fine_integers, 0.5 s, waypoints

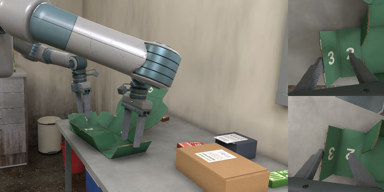R 506 -199 66, -12 5 -99, -7 100 6, 70. L 498 233 66, 11 -5 -99, 7 -100 6, 70. Base. Camera -39 -1078 434, 55 81 -19, 83 -56 4
50616,-19917,6638,1044,-30251,-829,6954,49844,23332,6564,30792,1082,1718,7025,0,0,0

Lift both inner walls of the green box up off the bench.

50525,-16152,7093,279,-31337,-1239,4628,49844,19562,7086,30694,280,-11,4602,13,2,1
